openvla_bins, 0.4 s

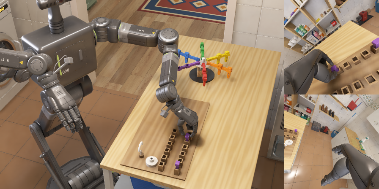R -259 87 1451, 3 77 63, 68 45 -58, 96, tips 15 -12 123, 21 106 124, 4 106 125, -13 107 122, -28 104 102. L 200 175 1788, 2 78 63, -95 -19 26, 12, tips 15 -28 124, 15 -65 126, 7 -43 74, -10 -40 66, -22 -40 59. Base. Camera 1352, -3 -78 -63

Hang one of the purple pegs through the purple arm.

128 128 128 128 128 128 255 128 128 128 128 128 128 128 128 128 128 128 128 128 128 128 128 129 129 128 128 128 7 128 124 128 129 135 128 128 128 128 128 128 128 128 128 128 128 128 128
